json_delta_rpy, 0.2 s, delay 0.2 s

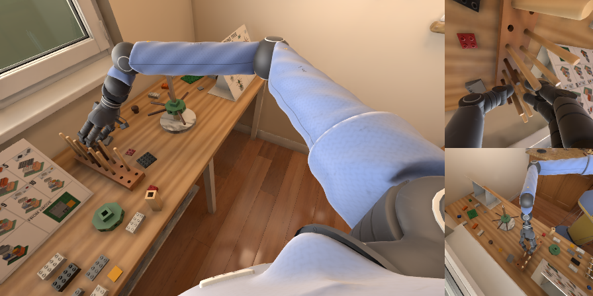R 785 207 139, 3 62 -78, -71 57 42, 18, tips 0 -21 177, 15 20 178, -15 19 178. Base. Camera 128 -35 690, 59 -26 -76, -40 -91 0

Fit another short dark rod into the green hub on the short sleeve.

{"arm": {"position": {"x": 0.0, "y": 0.3, "z": -2.9}}}
